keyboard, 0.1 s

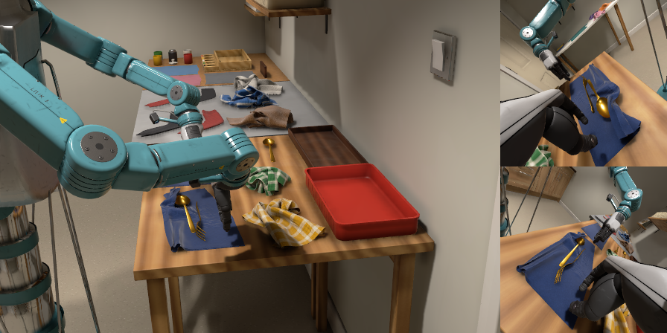R -74 552 1087, 1 100 0, -21 0 98, 13, tips 15 27 125, 15 66 126, 6 43 74. L -161 552 1332, 0 100 -1, -37 0 93, 13, tips 15 -27 124, 15 -67 125, 6 -44 74. Base. Camera 603, -1 37 93, 100 3 0

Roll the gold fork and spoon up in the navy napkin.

R> a7 r2 x1 L> a4 r2 s6 e1
